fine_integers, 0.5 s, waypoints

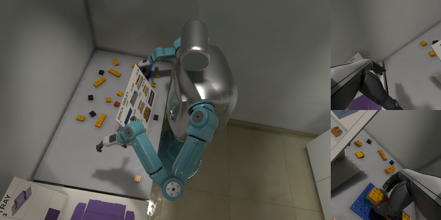R 273 -409 68, 1 2 -100, 96 -28 1, 46, tips 15 15 125, 21 76 126, 5 75 126. L 464 233 243, -1 0 -100, -100 0 1, 96, tips 15 12 123, 21 -106 124, 4 -106 125. Base. Camera 368 666 1232, -16 -53 -83, -99 12 11
27280,-40883,6784,-25079,-18828,-280,4559,1462,1489,12453,2113,7569,12600,456,7527,12551,46355,23283,24289,22186,-22183,-47,9600,1521,1198,12310,2118,-10567,12424,409,-10621,12529,0,0,0

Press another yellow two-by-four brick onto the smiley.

23890,-39746,5741,-25076,-18816,-278,5281,1464,1273,12449,2111,8044,12589,459,8057,12547,46361,23311,24286,22187,-22183,-45,9600,1521,1198,12310,2118,-10567,12423,409,-10621,12529,4,3,1
